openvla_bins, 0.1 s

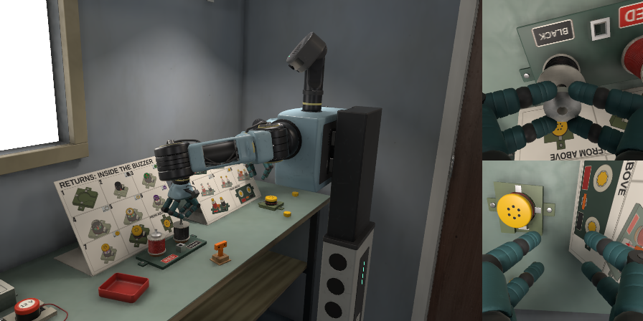R 81 65 1759, -3 97 25, -89 -14 44, 42, tips 19 -29 132, 19 29 131, -19 29 131, -19 -29 131. L -207 203 1335, -3 97 24, -71 15 -68, 8, tips 19 12 108, 19 -12 108, -19 -13 108, -19 12 108. Base. Camera 622, 3 -97 -24

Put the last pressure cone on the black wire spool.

128 128 128 128 128 128 96 128 128 128 128 128 128 128 128 128 128 128 128 128 132 129 128 128 128 0 128 128 128 128 128 128 128 128 128 128 128 128 128 128 128
